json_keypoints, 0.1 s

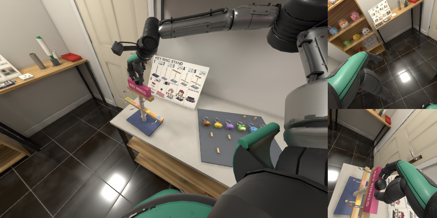R 550 -119 1112, 2 1 -100, 97 26 2, 41, tips 15 19 125, 24 75 125, 6 75 125, -10 40 66, -21 39 60. L 252 462 1277, 11 -17 -98, -82 -57 1, 96, tips 15 12 123, 21 -106 124, 4 -106 125, -13 -107 122, -28 -104 102. Base. Head -25 43. Camera 98 -36 1378, 63 -31 -72, -42 -91 2
{"right": {"points": [547.1, -119.9, 1231.6, 520.0, -126.9, 1111.0, 579.2, -111.0, 1112.3], "thumb": [15.0, 18.7, 124.6], "index": [24.1, 74.6, 125.1], "middle": [6.1, 75.3, 124.9], "ring": [-9.8, 40.0, 65.8], "little": [-21.1, 38.9, 59.6]}, "left": {"points": [239.3, 482.3, 1394.3, 204.7, 428.9, 1277.1, 300.0, 495.1, 1276.4], "thumb": [15.0, 12.0, 123.1], "index": [21.1, -105.7, 124.2], "middle": [4.0, -106.2, 125.3], "ring": [-12.6, -106.9, 121.5], "little": [-28.1, -104.4, 102.2]}, "base": [0.0, 0.0, 0.000], "head": [-0.435, 0.748]}

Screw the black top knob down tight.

{"right": {"points": [548.3, -121.8, 1230.3, 525.8, -137.1, 1109.5, 575.3, -101.1, 1111.2], "thumb": [15.2, 18.7, 124.7], "middle": [6.1, 75.2, 124.9], "ring": [-9.8, 40.0, 65.7], "little": [-20.9, 38.8, 59.7]}, "left": {"points": [239.5, 483.1, 1393.8, 204.9, 429.7, 1276.6, 300.2, 495.9, 1275.8]}, "head": [-0.436, 0.745]}
